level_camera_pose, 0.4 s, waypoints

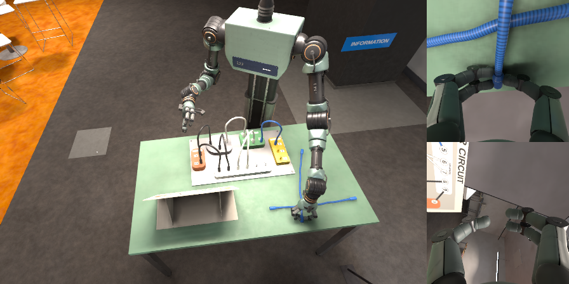R -151 767 691, 0 1 -100, 40 -92 -1, 23, tips 0 -20 129, 12 19 131, -12 20 131. L 399 1182 422, -9 95 -29, 98 4 -18, 10, tips 0 15 128, 12 -12 130, -12 -13 130. Base. Camera 1188, -3 78 62, 100 4 0
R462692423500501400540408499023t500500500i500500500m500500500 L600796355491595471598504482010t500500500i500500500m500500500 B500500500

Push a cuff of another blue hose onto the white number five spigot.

L600786356491595471598504482000t500488494i500511495m500512494
